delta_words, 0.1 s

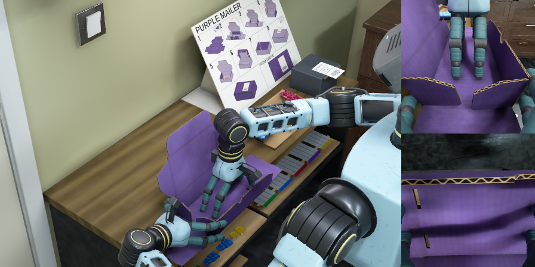R 77 1072 1146, 0 100 0, -63 0 -78, 112, tips 18 -78 124, 19 78 123, -19 79 124, -19 -78 123. L 0 1049 1048, 59 31 75, 79 0 -62, 112, tips 19 71 127, 19 -80 122, -19 -72 126, -19 72 126. Base. Camera 1879, 0 61 80, 100 -1 0

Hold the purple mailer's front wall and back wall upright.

R down 9 away 1 tipaway 0t500501501i500498501m500498501r500501501 L left 2 down 1 near 1 tipaway 0t500497502i500506504m500502501r500499501 B500500500
